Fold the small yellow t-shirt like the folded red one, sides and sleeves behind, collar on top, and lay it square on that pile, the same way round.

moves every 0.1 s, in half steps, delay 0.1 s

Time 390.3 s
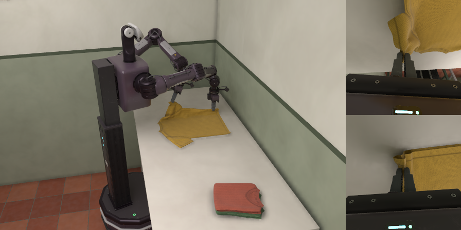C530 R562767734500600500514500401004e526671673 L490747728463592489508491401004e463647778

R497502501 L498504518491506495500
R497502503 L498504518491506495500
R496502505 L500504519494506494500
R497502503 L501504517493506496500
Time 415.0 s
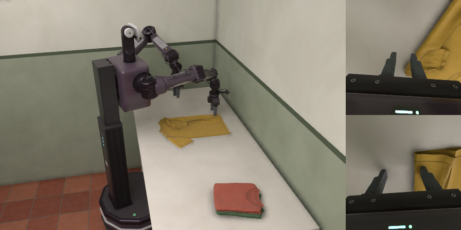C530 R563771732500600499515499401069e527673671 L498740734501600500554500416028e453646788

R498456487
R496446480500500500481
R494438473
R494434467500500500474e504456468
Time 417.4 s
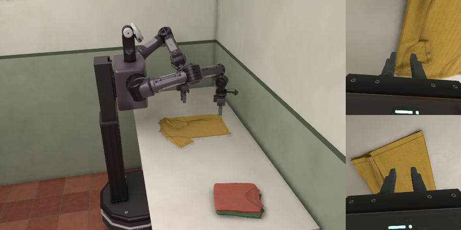C530 R566746679500600500485500401030e518656629 L510740713500600500526500404028e481646779

B502509424
B502508426
L496498501 B502508430
B502508436
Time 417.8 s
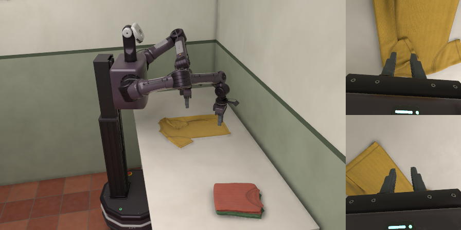C530 R562746649500600500463500407030e503656611 L515740695500600500503500400028e501646766

B502507442
B502506451
B501504462
B501503473
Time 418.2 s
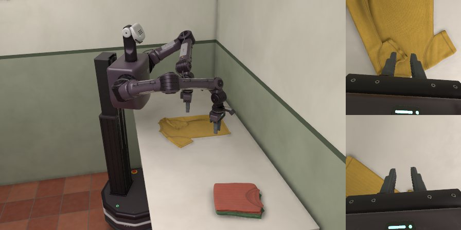C530 R554746629500600500448500415030e489656601 L515740682500600500487500401028e515646753

B500502484
hold
hold
hold
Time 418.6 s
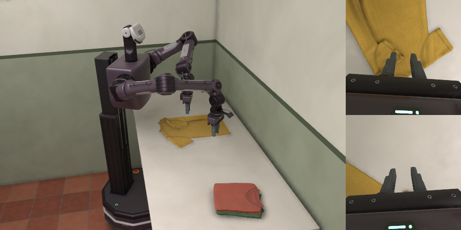C530 R552746624500600500444500417030e484656598 L515740678500600500483500402028e519646749

hold
hold
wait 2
R495498503500498500500 L502500501500498500500
R491498501500496500500 L506500500
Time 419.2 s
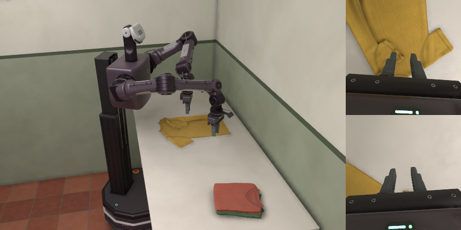C530 R552746624500600500445500417030e484656598 L515740678500600500483500401028e519646749

R485500501500494500500 L515500500500494500500
R479500502500492500500 L521502500500490500500
R473500504500488500500 L529502501500488500500
R469502505500484500500 L538504499500486500500
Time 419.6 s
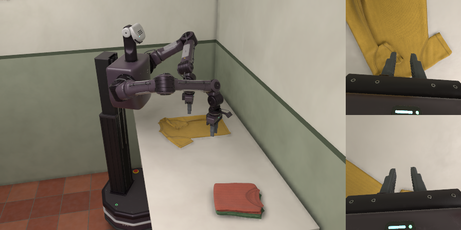C530 R549747624500600500448500414030e483655596 L519740678500600500487500401028e519646749

R463504505500480500500 L545506497500482500500
R456504507500478500500 L551506497501478498500
R453504508500474500500 L554508496501476498500
R453504508500474500500 L556508497500476500500
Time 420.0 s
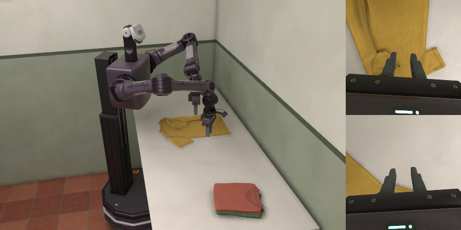C530 R542748625500600500461500408030e479654591 L529741678500600500501500400028e520648748

R453506508500474500500 L556510497500474500500
R455508509500472500500 L554512496499474497500
R457508510500472500500 L552512494499474497500e505510478
R457508510500474500497 L552510494500474500497
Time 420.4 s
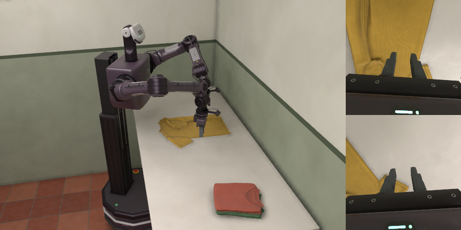C530 R532749627500600500481500402030e475653586 L541744677500600500520500402028e522652745

R459508510500474500497 L548512494500476500500
R461510511500474500497e491494495 L545514496500476500500
R461510511499474502500 L545514496501474498500
R462508513499472502500 L544514495501474498500
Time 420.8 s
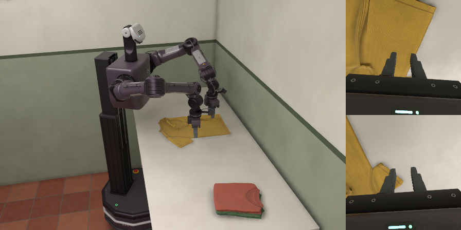C530 R523751629501600500502500400027e472652583 L553747675500600500539500408025e523654740

R465510512500472500500 L540514494498474499500
R465512512500474500500 L538516493498474499500
R467512513502474501500 L538518493501476498500
R469512513500474500500 L534518492501476498500
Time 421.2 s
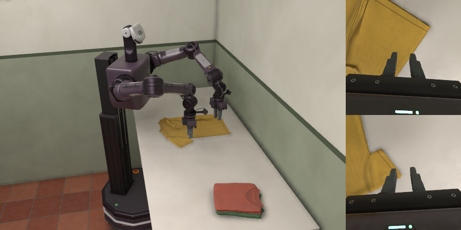C530 R516754631500600500522500403027e470652582 L562751674500600500557500418025e524659735

R470512514500474500500 L532518491500474500500
R472512514500474500500 L532518491498474499500
R475512513500474500500 L528520492498476499500
R477512514500476500500 L523518493501478498500
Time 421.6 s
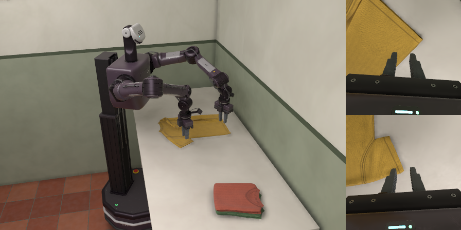C530 R510757634500600500542500409027e470652582 L570755671500600500572500430025e524665727

R480512510500480500500 L519516493501480498500
R482510509500482500500 L514512494500484500500
R487506508500486500500 L511510497500488500500
R491504508500490500500 L506508500500490500500
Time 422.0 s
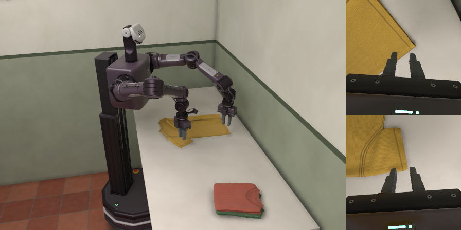C530 R505760636500600500556500417027e471653582 L575759670500600500581500442025e523670720

R494502506500492500500 L504504501498492499500
R494502505 L502502501
L499500502501498498500
hold
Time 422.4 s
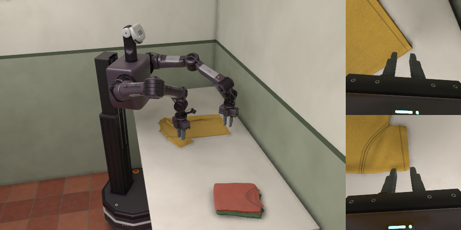C530 R504761637500600500561500421027e471653582 L577760669500600499584500446025e523672718

hold
hold
hold
R499498504 L494500506
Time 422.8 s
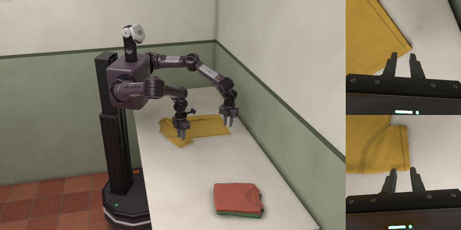C530 R504761637500600500561500421027e471653582 L577760669500600500585500447025e523672718

hold
hold
hold
R499502502
R500504500 L497502503
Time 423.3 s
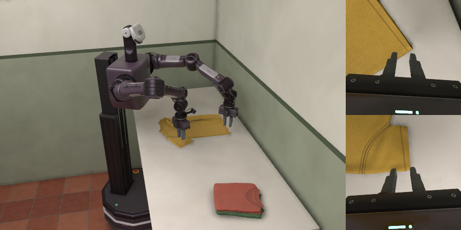C530 R504761637500600500561500421027e471653582 L577761669500600500585500447025e523672719

R498508499500498500500 L497508501
R496510499e506502506 L497512501
R496514499 L497516501
R498516499 L499518502
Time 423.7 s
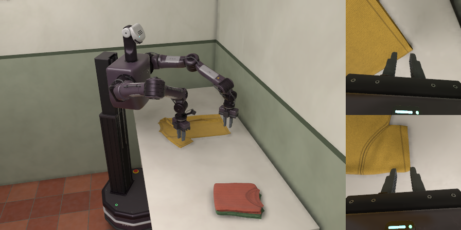C530 R504763637500600500561500421027e472654583 L577762669500600500585500447025e523673718

R497520501 L499518502
R498518499 L497518503
R496518499 L497518503
R498518499500498500500 L499518504
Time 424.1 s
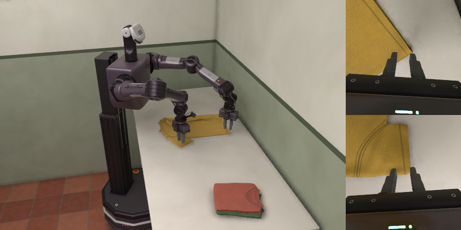C530 R504767637500600500562500421027e473656583 L577767669500600500585500447025e523676717

R497520501 L497518503
R497520501 L497520503
R497518501 L497518503
R499514502 L495514503
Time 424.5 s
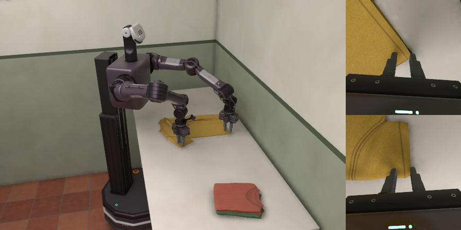C530 R504772636500600500562500422027e475659583 L578771669500600500585500447025e522679715

R497510501 L495510503
R497504501500500500497e503514499 L497504503
R497502501500500500509 L497500503
hold
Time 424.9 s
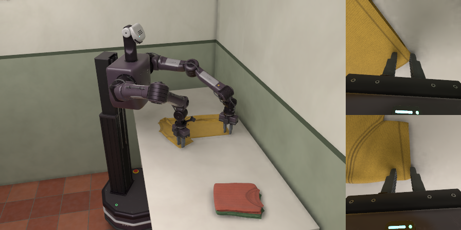C530 R504774636500600500562500422027e475661583 L578774669500600500585500447025e522680715

hold
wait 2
R497502501500500500494 L497500503500500500494
hold
hold
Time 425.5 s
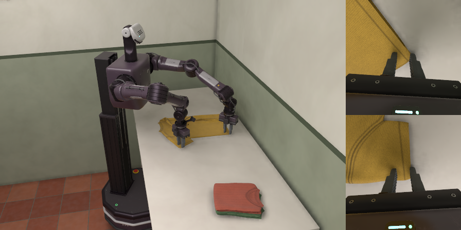C530 R504774636500600500562500422026e475661583 L578774669500600500585500447025e522681714

hold
hold
hold
R497502501500500500496 L497500503500500500497
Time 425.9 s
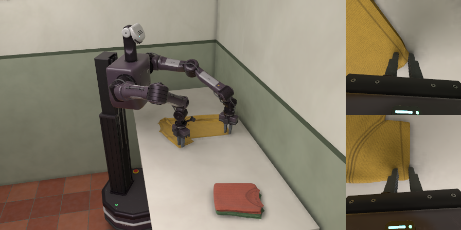C530 R504774636500600500562500422020e475661583 L578774669500600500585500447019e522681714

hold
L495500503
hold
R497502501500500500494 L497500503500500500495
hold
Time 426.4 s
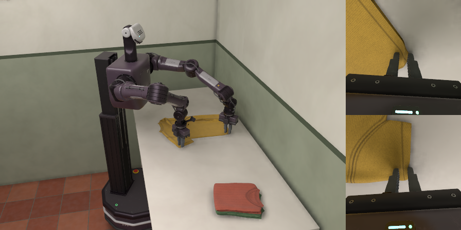C530 R504774636500600500562500422017e475661583 L578774669500600500585500447017e522681714

hold
hold
R497502501500500500494 L495500503498500499494
R497502501500500500494 L495500503498500499494
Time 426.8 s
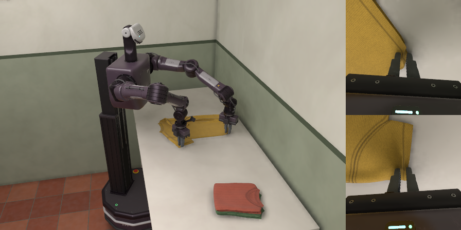C530 R504774636501600500562500422005e475661583 L578774669500600500585500447005e522681714

L497500503
hold
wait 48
R497500501499500502500
R497498503 L497498503500502500500
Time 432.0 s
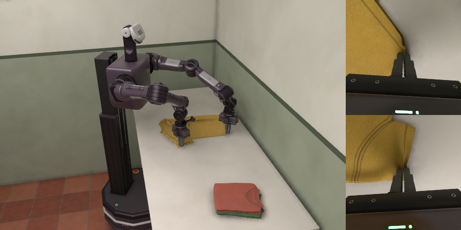C530 R504774636500600501562500422003e475661583 L578774669500600500585500447003e522680715

R497494503499502504500 L497496503500504500500
R497488503499502504500 L496496505500504500500
R498482506498504506500 L496494505500506500500
R496478507498504508500 L494492505500508500500
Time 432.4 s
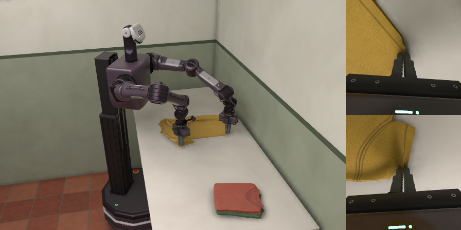C530 R503772637498600500561501421003e476660584 L578773669500600500583500444003e522680715

R497474510499506508500 L494492505500510500500
R496472511499506510500 L494490506500512500500
R496472511496508511500 L494490506500512500500
R496472513496508511500 L494492506500514500500
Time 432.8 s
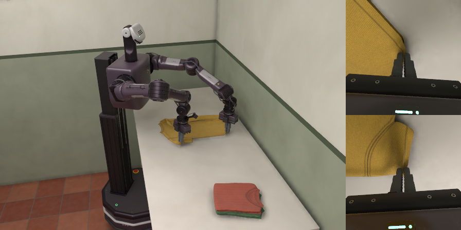C530 R503767639490600499558505418003e476658585 L577772670500600500578500438003e522678716

R497472516498508512500 L496492507500514500500
R497472516499510510500 L496490507500514500500
R495472515498512512500 L496490507500516500500
R496472518498512512500 L493492508500518500500
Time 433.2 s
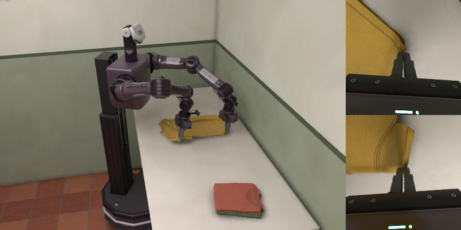C530 R503761642482598498551508414003e478656589 L577770671500600500571500429003e523676718

R495472522498512512500 L493492508500518500500
R495472523500512513500 L495492509500518500500
R493474523502514513500 L495492509500518500500
R495478523500514513500 L495492509500520500500
